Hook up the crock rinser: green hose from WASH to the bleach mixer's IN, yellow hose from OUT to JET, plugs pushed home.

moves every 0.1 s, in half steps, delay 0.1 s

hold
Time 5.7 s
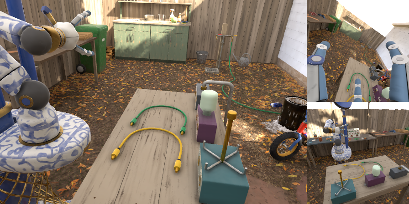C526 R431535458511508599599498489142t500418647i571541647m429541647e349514423

Re504496510
Re511490527
Re516488535
hold
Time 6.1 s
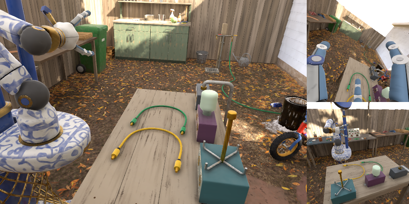C526 R431535458511507599599498489142t500418647i571541647m429541647e350513425

hold
hold
B500501500
B499505500
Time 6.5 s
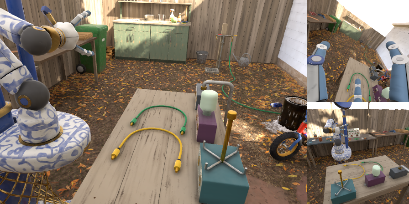C526 R431535458511507599599498489142t500418647i571541647m429541647e351512428

B497511500
B495517500
B493523500
B492528500
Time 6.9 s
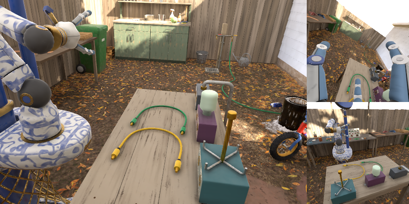C526 R430535464511507599599498489142t500418647i571541647m429541647e351512432

B490533500
B489537500
B489540500
B488542500
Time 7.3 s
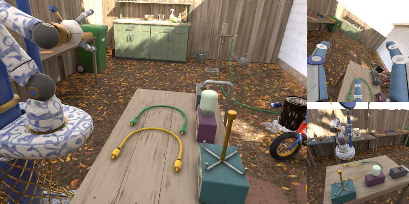C526 R428535479511507599599498489142t500418647i571541647m429541647e349512447

B488543499
B488543499
B488543500
B488541500
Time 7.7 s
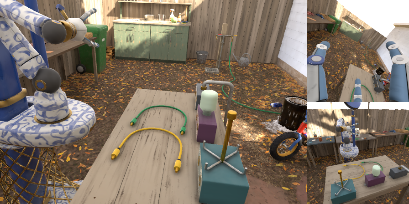C526 R427535499511507599599498489142t500418647i571541647m429541647e347512466

B489539500
B490535500
B491531500
B492525500
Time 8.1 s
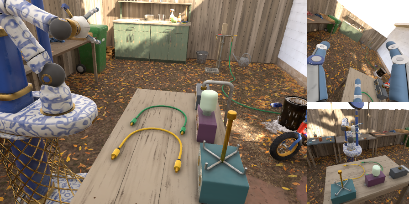C526 R425536516511508599599498489142t500418647i571541647m429541647e345512483

B494520500
B496514500
B498508500
hold
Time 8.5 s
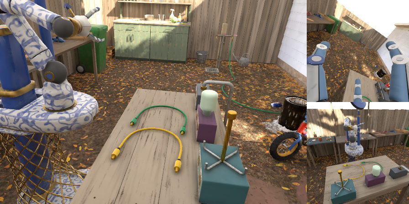C526 R424536524511508599599498489142t500418647i571541647m429541647e344512493

hold
hold
hold
R503510503493496504500t500502500i498499500m502499500e504498487
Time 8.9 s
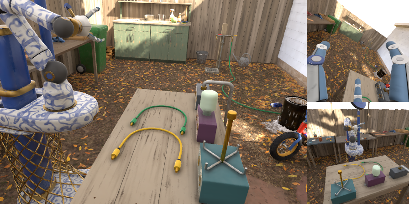C526 R424535524511507599599498489142t500418647i571541647m429541647e344512493

R504524507485490510500t500508500i493496500m507496500e512494473
R507542510475484518500t500512500i490494500m510494500e532486478
R509558511467480523500t500511500i491495500m509495500
R509566508464476526500t500508500i491495500m509495500
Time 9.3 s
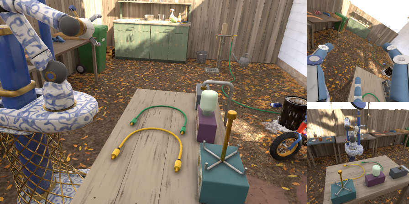C526 R424543525501522598600507498127t500428647i562536647m438536647e347511490

R506566503462474525500t500506500i491495500m509495500
R503564497462472525500t500505500i491495500m509495500
R501562493462472525500t500506500i491495500m509495500
R501558487464472524500t500507500i491495500m509495500
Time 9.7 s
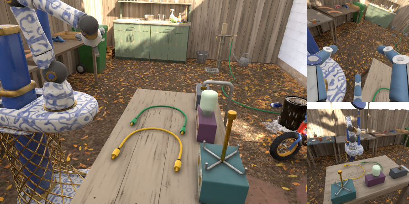C526 R424558525475545586595527513105t500437647i551530647m449530647e362505490

R500554483464470524500t500507500i491494500m509494500
R499550480465468522500t500508500i490494500m510494500
R502550477464466521500t500508500i490494500m510494500
R505546472465464519500t500508500i490494500m510494500
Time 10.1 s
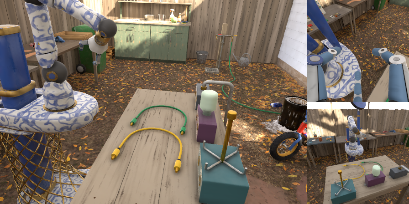C526 R424570520449558563584548524082t500446647i540523647m460523647e379502492

R509544470468464519500t500508500i495497500m505498500
R513542469468464519500t500510499i495497499m505497499
R516540468468462516500t500512499
R522540465469460515500t500509498i486492496m514492496
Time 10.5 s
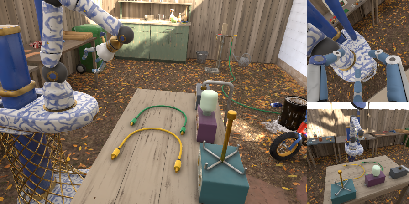C526 R425579513427561530568566531062t500458647i532518647m468519647e397503496

R527540465471458513500t500501500i499500500m501499500
R536540468473456511500t500500501i500500501m500500501
R542542473475454509500t500501501i505503502m495503502
R550544476476454508500
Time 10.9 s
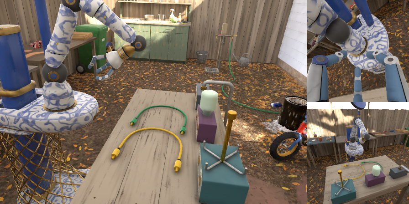C526 R432588504417555493550579535053t500462647i528516646m472516646e414507503

R557548480478452506500t500502500
R563554486480450503500
R571560493484450499500
R578568505489450497500
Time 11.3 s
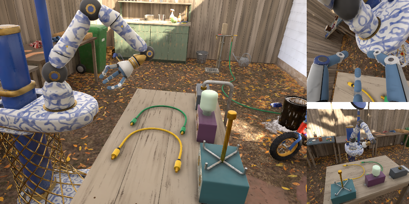C526 R445599499424547455532587537054t500465647i530517647m470517647e429517512

R581576513493448496500
R583584526497450492500
R580586535500454489500
R575586543504458487500
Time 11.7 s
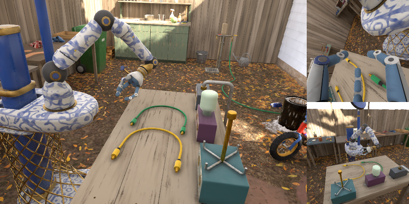C526 R464616502447546429521588542054t500465647i530517647m470517647e441529523

R569584549510464487500
R556576548511472486500
R544562541510478487500
R528544532510484490500e501520525
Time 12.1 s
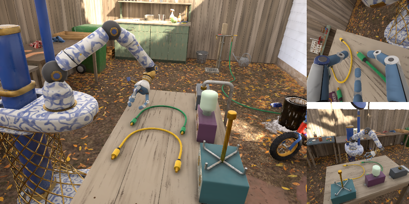C526 R478633512469553421517585551054t500465647i530517647m470517647e446541532

R516528521507490493500
R507514510
hold
hold
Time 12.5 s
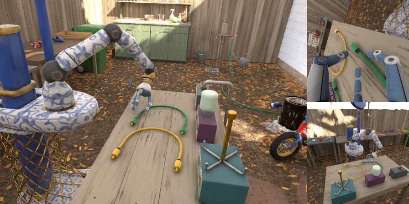C526 R482639516476557421517582554054t500465647i530517647m470517647e447545536

R500498500
R500500497t500503500i497498500m503498500
R497506483t500505500i495497500m505497500
R494514469500498500500t500505500
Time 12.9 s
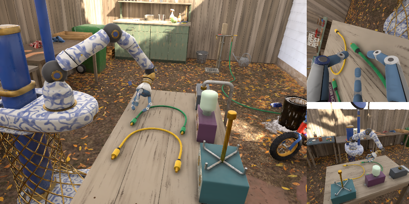C526 R481639515476557421517582555051t500467647i529517647m471517647e447545536

R492524462t500505500i495497500m505497500
R490530458500496500500t500505500i495497500m505497500
R491530461t500505500i495497500m505497500
R491526466501496499500t500505500i495497500m505497500
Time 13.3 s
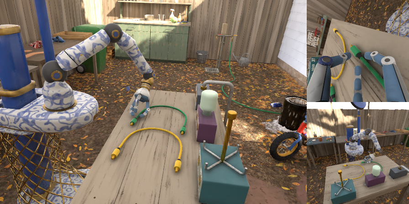C526 R480644507478557421515582555037t500473647i523513647m477513647e448545534

R494520475t500505500i495497500m505497500
R497514483t500505500i495497500m505497500
R497508492500498500500t500505500i495497500m505497500
R498506496t500505500i495498500m505498500
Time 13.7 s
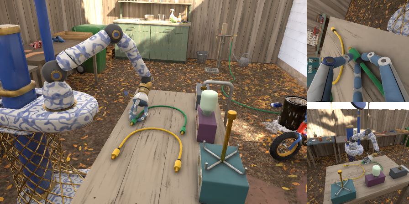C526 R479648502479557421515582555023t500480647i517508647m483508647e449545533

Rt500502500i495499500m505499500
Ri499501500m501501500
Rt500507497i492497496m508497496
Rt500508497
Rt500497500i491497499m509496499
Rt500494500i482492492m518492492
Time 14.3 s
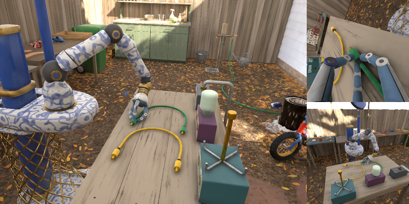C526 R478649502480557420514582555017t500481647i514506646m486507646e449545533

Rt500493501
R499500499i482495491m518495491
Rt500501501i482498492m518497492
Rt500504500m518498492
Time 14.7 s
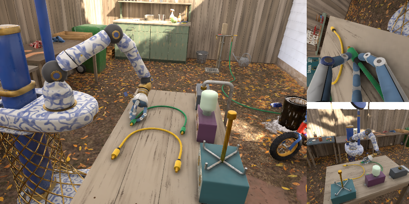C526 R478649502480557421514582556019t500474648i513502647m487502647e449546533

Rt500505499
hold
hold
hold
R502490504500490500500
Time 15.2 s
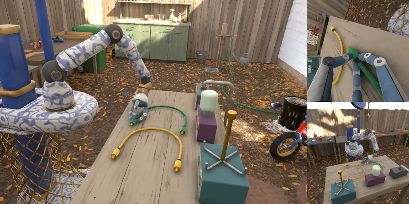C526 R478649502480557421515582556017t500477648i513503647m487503647e449545533

R503478508500480500500
R501462523500466500500
R500450538500454500500
R494438555500450500500
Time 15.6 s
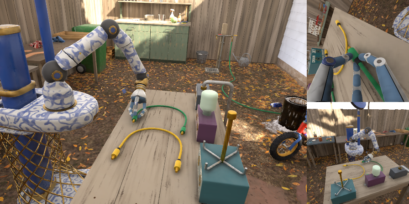C526 R479643505495558418503582557017t500477648i513503647m487503647e444540534

R489432567499448501500
R485426577497448500500
R481422584499450499500
R478418587499450499500
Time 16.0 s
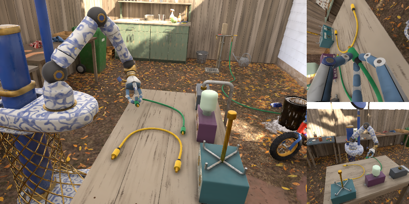C526 R478628521527557423481582554017t500477648i513503647m487503648e429527537

R478416590500448500500
R481418590500448500500t500504499
R485418585499448499500t500505498
R494422579499450499500t500507498
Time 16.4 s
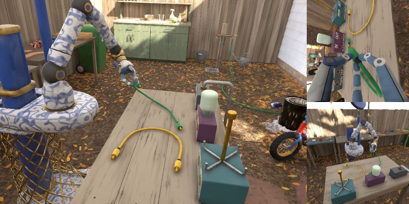C526 R474610541555557439462582543017t500478648i513504647m487504648e413515532

R502430571500450500500t500507497
R517444552500448500500t500507497
R535460530499448499500
R562490496500450497500
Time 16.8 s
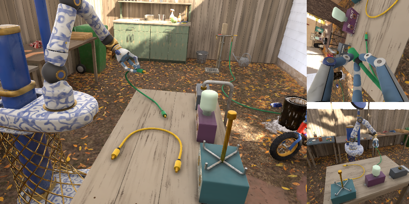C526 R477596555574557464449582525016t500480646i513504648m487505648e403508523

R583518463501454499500
R589540435501466499500
R584554423500478500500
R580562419
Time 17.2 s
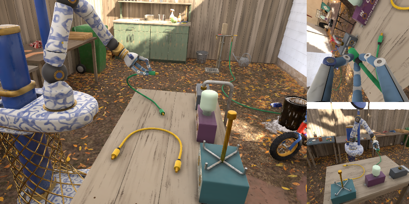C526 R494601547582556487445583509015t500480646i513504648m487505648e403506515

R576566417
R574568416
R574570413
R571570410
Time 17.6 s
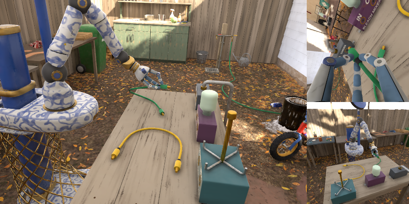C526 R510615531582557489444582507015t500480646i513504648m487505648e416511516

R568570411
R567568412501500499500
R563566414
R555560422
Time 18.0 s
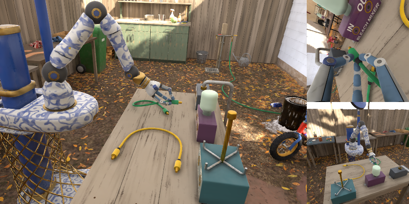C526 R525629513582556489444583507015t500480646i513504648m487505648e435520512

R545550435
R531536453
R519524468
R509512484
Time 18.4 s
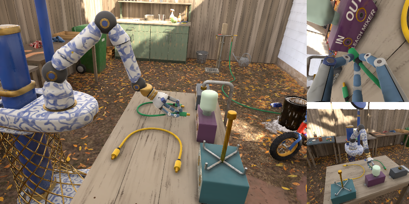C526 R534639501582556489444583507015t500480646i513504648m487505648e446529505

hold
hold
R499500499
hold
hold
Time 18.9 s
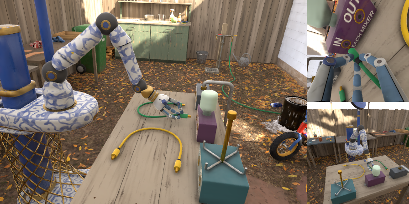C526 R535639500582556489444583507015t500480646i513504648m487505648e448531503

R504500501
R511500503
R516502501
R517502502
